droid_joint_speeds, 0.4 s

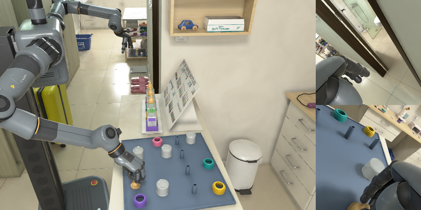R joints -52 66 0 118 4 -41 88, 314 -516 893, 0 0 -100, 77 -64 0, 7, tips 17 33 123, 24 57 125, 6 56 125, -13 40 66. L joints 57 102 -61 109 -116 71 -98, 518 424 1118, 0 0 -100, -64 -77 0, 96, tips 17 13 122, 29 -106 123, 6 -107 125, -18 -107 121. Torso joints 784. Camera 168 -1184 1627, 29 81 -51, 94 -34 0

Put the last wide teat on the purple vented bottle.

[0.00, 0.00, 0.00, 0.00, 0.00, 0.00, 0.00, 1.00, 0.003, 0.016, -0.004, -0.001, -0.005, -0.001, 0.000, -0.006, -0.003, 0.000, 0.003, -0.005, 0.00, 0.00, 0.00, 0.00, 0.00, 0.00, 0.00, 0.00, 0.000, 0.000, 0.000, 0.000, 0.000, 0.000, 0.000, 0.000, 0.000, 0.000, 0.000, 0.000, 0.000]
